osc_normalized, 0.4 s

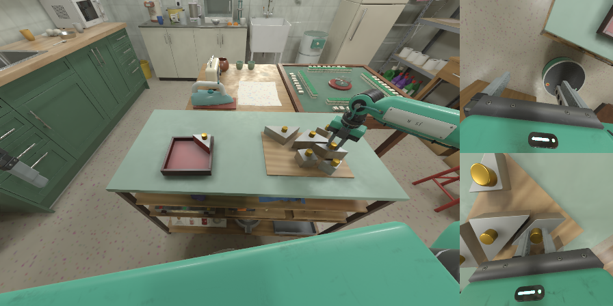R 510 -523 72, 0 0 -100, -77 -64 0, 25. L 369 445 250, 0 0 -100, 0 -100 0, 110. Base. Camera 130 -12 554, 64 -10 -76, -15 -99 0

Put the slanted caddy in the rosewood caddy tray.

[0.002, -0.003, 0.296, 0.000, 0.000, 0.000, 1.00, 0.000, 0.000, 0.000, 0.000, 0.000, 0.000, -1.00, 0.000, 0.000, 0.000]
